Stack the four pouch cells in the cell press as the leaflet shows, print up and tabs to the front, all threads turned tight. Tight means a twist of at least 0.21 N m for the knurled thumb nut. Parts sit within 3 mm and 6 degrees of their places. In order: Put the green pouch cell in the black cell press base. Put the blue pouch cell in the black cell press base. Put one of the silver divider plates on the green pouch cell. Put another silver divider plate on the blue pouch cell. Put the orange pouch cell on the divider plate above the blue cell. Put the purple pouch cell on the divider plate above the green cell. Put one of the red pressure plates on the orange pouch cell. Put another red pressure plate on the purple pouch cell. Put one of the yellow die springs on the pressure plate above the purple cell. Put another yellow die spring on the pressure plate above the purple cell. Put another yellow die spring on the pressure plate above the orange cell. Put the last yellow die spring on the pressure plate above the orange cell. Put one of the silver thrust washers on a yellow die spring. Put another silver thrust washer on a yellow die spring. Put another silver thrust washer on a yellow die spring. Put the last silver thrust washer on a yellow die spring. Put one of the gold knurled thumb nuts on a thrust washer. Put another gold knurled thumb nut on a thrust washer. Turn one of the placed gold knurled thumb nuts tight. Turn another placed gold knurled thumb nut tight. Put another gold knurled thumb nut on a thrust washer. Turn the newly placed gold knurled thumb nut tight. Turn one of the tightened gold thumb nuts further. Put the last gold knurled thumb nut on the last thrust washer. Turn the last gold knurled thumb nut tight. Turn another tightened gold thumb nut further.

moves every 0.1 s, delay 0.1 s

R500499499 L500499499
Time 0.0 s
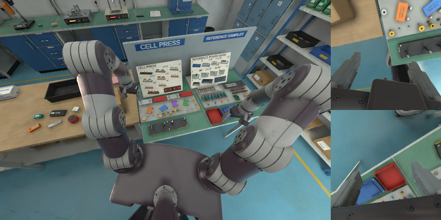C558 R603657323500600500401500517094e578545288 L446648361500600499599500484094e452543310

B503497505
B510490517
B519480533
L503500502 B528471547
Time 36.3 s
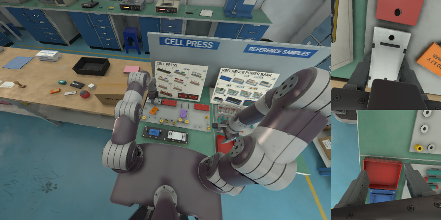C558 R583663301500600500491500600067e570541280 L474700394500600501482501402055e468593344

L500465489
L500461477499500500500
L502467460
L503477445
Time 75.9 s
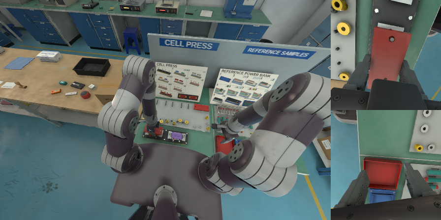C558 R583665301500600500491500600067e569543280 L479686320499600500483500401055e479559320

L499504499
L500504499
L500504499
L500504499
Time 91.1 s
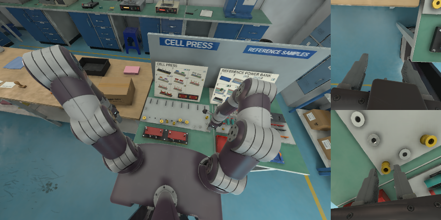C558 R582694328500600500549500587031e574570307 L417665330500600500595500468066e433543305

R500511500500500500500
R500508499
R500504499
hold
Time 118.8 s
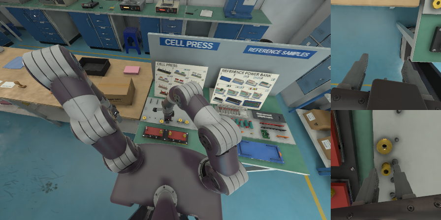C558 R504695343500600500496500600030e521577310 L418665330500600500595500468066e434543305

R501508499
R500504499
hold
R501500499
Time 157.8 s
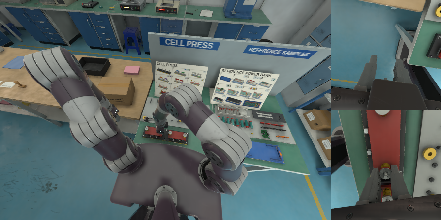C558 R492685318500600499503501600022e513565295 L418664330500600500598500481035e435544304

hold
R501500499500500500513
hold
hold
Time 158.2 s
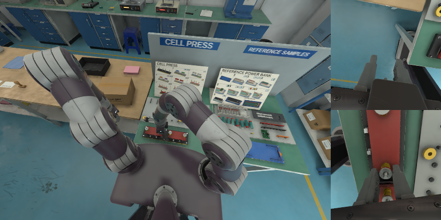C558 R492685318500600499503501600035e513565295 L418664330500600500598500481035e435544304

hold
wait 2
R501487499
R503476500500498500505
R512476507501484500500
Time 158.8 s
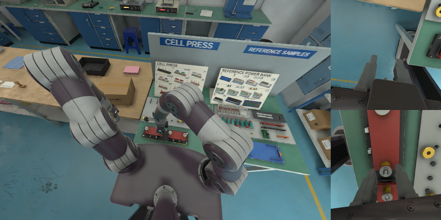C558 R493682318500600499503501600035e514564294 L418664330500600500598500481035e435544304

R522483515501469500500
R525491518500459499500
R524499517500453499500
R522503516500451499500
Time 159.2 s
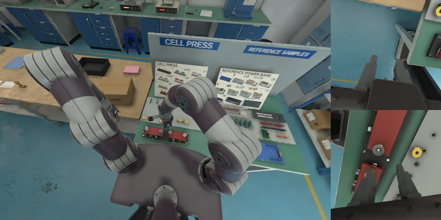C558 R501676324500600499455500589040e520559295 L418664330500600500598500481035e435544304

R520505514500450499500
R518506512501450500500
R518507512501450500500
R518509511501451499500
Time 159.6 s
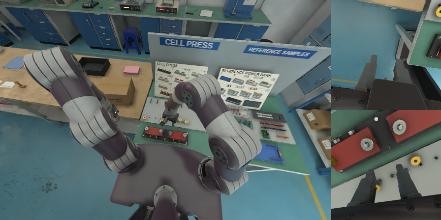C558 R509679330500600500406500534040e525560300 L418664330500600500598500481035e435544304

R517510511500451499500
R516510511500450500500
R516510511501450500500
R517511511501451500500
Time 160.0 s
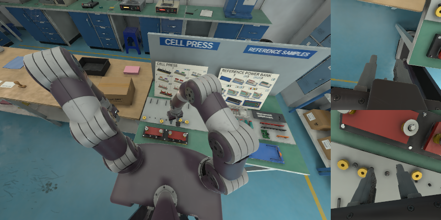C558 R516683336500600499408499461040e529564305 L418664330500600500598500481035e435544304

R518511512500451500500
R519513513500451500500
R520513514501452500500
R520513513501459500500
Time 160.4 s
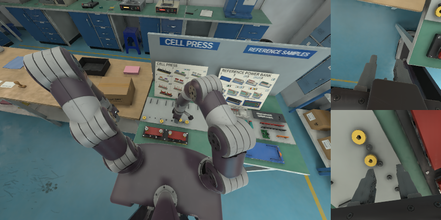C558 R524689342499600499459499409040e533569310 L418664330500600500598500481035e435544304

R518512511501468499500
R511507506501482499500
hold
hold
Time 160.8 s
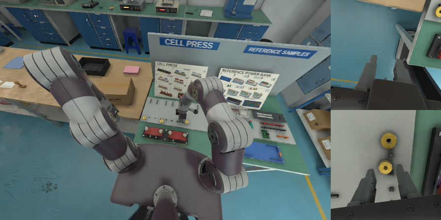C558 R529694346500600499497499400040e537574314 L417664330500600500598500481035e434544303

hold
R501505499
R501511499
R501513499
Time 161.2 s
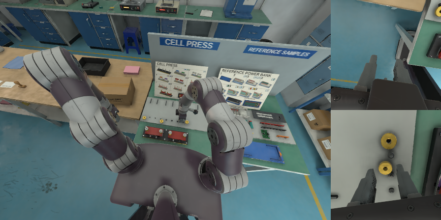C558 R530695346500600500497500400040e537575315 L417664330500600500598500481035e435544304

R500512499
R500509499
R501505499
R501502499
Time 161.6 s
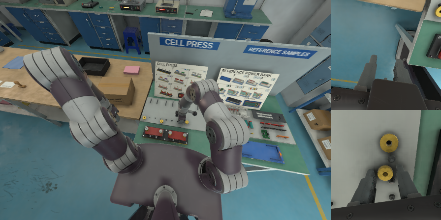C558 R529700346500600499497499400040e537580316 L417664330500600500598500481035e434544303

hold
hold
R501499499500500500481
hold
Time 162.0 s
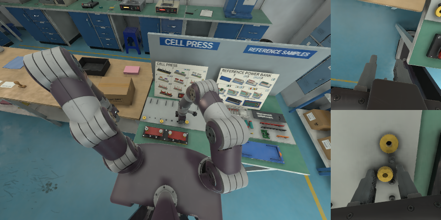C558 R530701346500600500497500400040e537580317 L417664330500600500598500481035e434544303

hold
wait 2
R500499500501500500492
hold
R501499499500500500500
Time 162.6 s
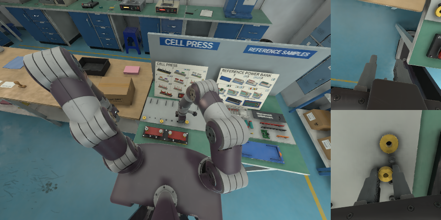C558 R530701346500600500497500400026e536580317 L417664330500600500598500481035e434544303

hold
hold
R500494499
R500488499
R501483499
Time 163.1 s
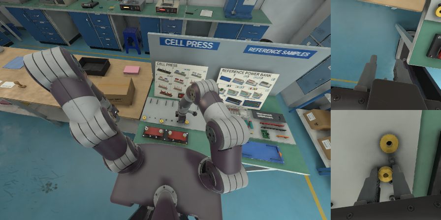C558 R529700346500600500497500400026e536579316 L417664330500600500598500481035e434544303

R501478497500498500500
R502468490500486500500
R503461480499471500500
R504466469499460500500
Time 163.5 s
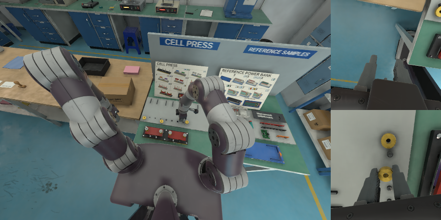C558 R530690344500600501506501400026e537571312 L417664330500600500598500481035e434544303

R505476461499453500500
R505484458499449500500
R505490457499448499500
R505496454499450499500
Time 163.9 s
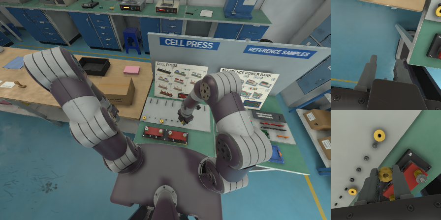C558 R531678329500600500567501426026e539558301 L417664330500600500598500481035e434544304

R505499453499452500500
R505501459499464500500
R504502469499477500500
R503501483499489500500
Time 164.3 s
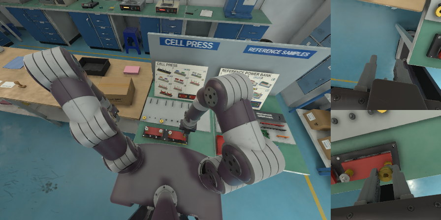C558 R533677311501600500599499484026e539553293 L417664330500600500598500481035e434544304

R501500494500496500500
hold
hold
hold
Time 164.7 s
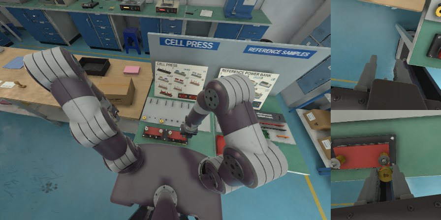C558 R534678307501600500600499495026e539553291 L417664330500600500598500481035e434544304

R501500502
R501501504500501501500
R501501504
R500502504
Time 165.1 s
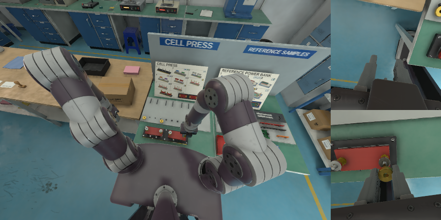C558 R534678308500600500600500494026e539553292 L417664330500600500598500481035e434544304

R500502504
R500502503
R501503502
R501504500
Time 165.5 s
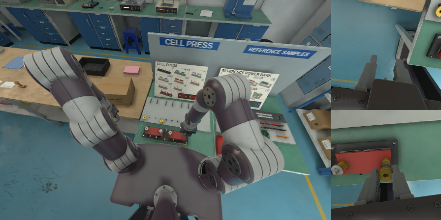C558 R533680310500600500600500494026e539554294 L417664330500600500598500481035e434544304

R501504499
R501504500
R500504500
hold
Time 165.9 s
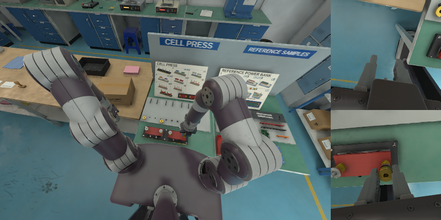C558 R534682310500600499600500494026e538556296 L417664330500600500598500481035e434544304

R501499499500500500504
R500499499
hold
hold
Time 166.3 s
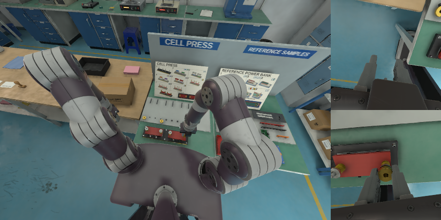C558 R534682310500600499600500494025e538556296 L417664330500600500598500481035e434544304

hold
hold
L502500500500499500505
R500499499501500500500 L512507505500496500500
L525515512500493500500
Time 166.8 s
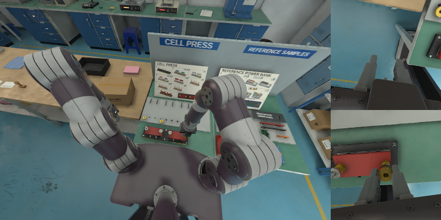C558 R534682310500600499600500494025e538556296 L418664330500600500598500482035e434544304

L537522519500487500500
L545528524501480500500
L548532525501476499500
L548535525501475499500
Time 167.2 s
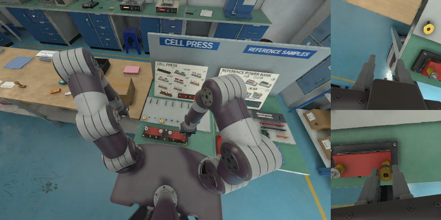C558 R533682310500600500600500494025e538556296 L432674338499600499600501501040e441550315

L545535523501477499500
L541533520502481499500
L532526516502487499500
L522517511501492499500
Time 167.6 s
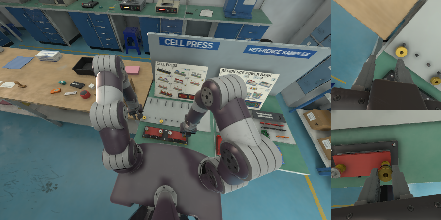C558 R533682310500600500600500494025e538556295 L451689348499600499594501534040e453564329

L511508505
L504502501
hold
hold
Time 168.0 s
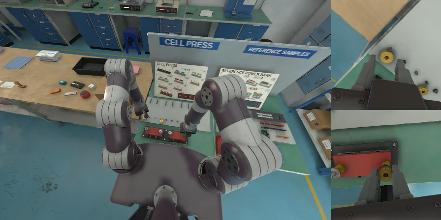C558 R533682310500600500600500494025e538556296 L457694351500600499591501541040e457569333

hold
hold
L500505500
L500511501
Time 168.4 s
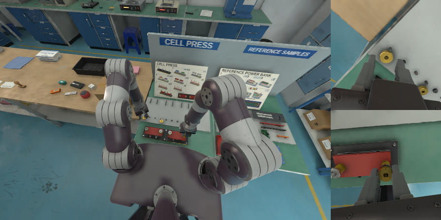C558 R533682310500600500600500494025e538556296 L457694351500600500591500541040e457569333

L500513500
L500512500
L500509499
L500505499
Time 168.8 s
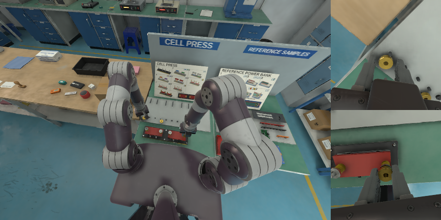C558 R533682310500600500600500494025e538556296 L457700351500600499591500541040e457574335

hold
L500500499
L501499499500500500481
hold
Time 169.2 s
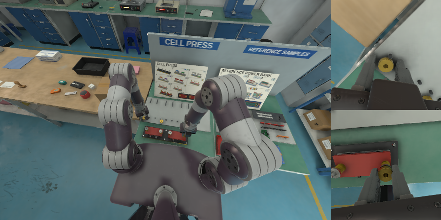C558 R533682310500600500600500494025e538556296 L457701351500600500591500541040e457575336

L500499499
hold
L500499499500500500492
hold
hold
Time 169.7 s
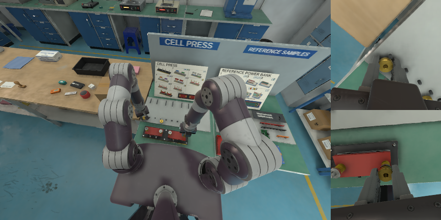C558 R533682310500600500600500494025e538556296 L457701351500600499591500541026e457575336

hold
hold
hold
L501498499
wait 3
L500494499
L500488499
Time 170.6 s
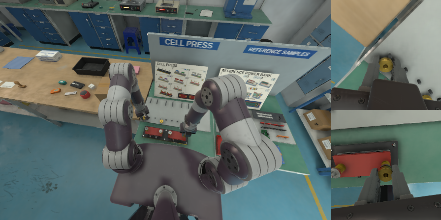C558 R533682310500600500600500494025e538556296 L457701351500600499591500541026e457575336

L500482498
L500476498500497500500
L501470495500484500500
L503467491500470500504
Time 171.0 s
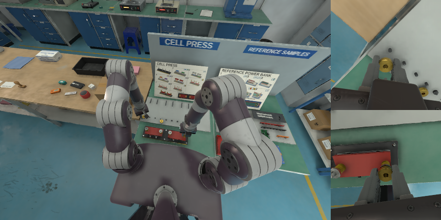C558 R533682310500600500600500494025e538556296 L457694351500600500591500542025e457568332

L504471486500461499500
L504477482500456499500
L505484479499454500500
L506488478499454500500
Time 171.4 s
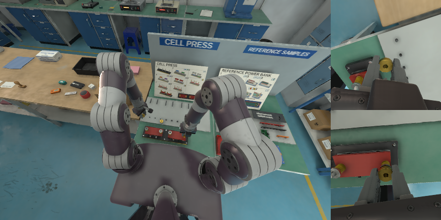C558 R533682310500600500600500494025e538556296 L458682346500600501555499584025e458557324

L506491478500454499500
L506494477500454499500
L506496476500454500500
L506497475499454500500
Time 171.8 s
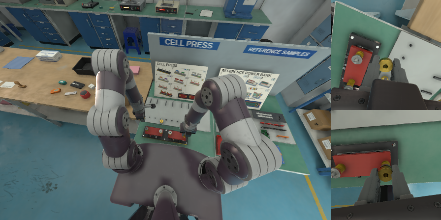C558 R533682310500600500600500494025e538556296 L461678337500600500488500599025e460552319

L507499473499453499500
L507500472500455499500
L506501473500463500500
L505502477500473500500
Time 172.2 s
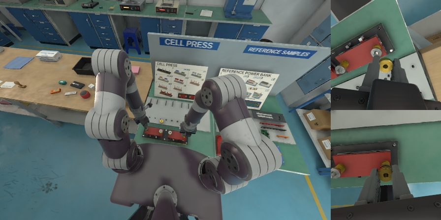C558 R533682310500600500600500494025e538556296 L463677325500600500427500568025e462550315

L504501486500486500500
hold
hold
hold
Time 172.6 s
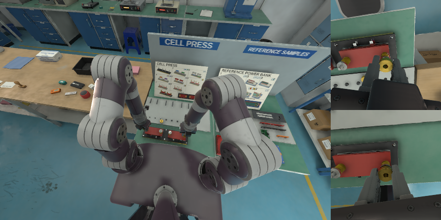C558 R533682310500600500600500494025e538556296 L465678319500600500412499547025e464551310

hold
L501500500
L502501503
L502501504
